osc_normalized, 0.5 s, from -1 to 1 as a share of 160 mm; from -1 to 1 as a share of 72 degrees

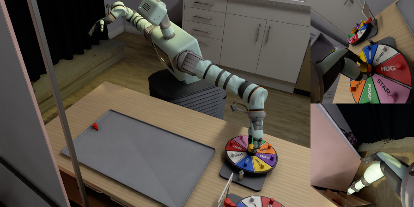R 469 -286 210, 61 68 -42, 58 -74 -34, 81, tips 13 -10 103, 18 89 104, 3 90 105. L 160 778 74, 0 -1 -100, -35 -94 0, 15, tips 14 -20 104, 12 -59 105, 6 -37 57. Base. Camera 824 1358 881, -33 -74 -59, -91 42 -2

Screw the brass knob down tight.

[0.000, 0.000, 0.000, 0.000, 0.000, 0.000, -1.00, 0.000, 0.000, 0.000, 0.000, 0.000, 0.000, 0.000, 0.000, 0.000, 0.004, -0.002, 0.001, -0.001, 0.000, -0.373, 0.53, 0.009, 0.102, 0.021, -0.016, -0.103, 0.022, 0.000, 0.000, 0.009, 0.000, 0.000, 0.000]
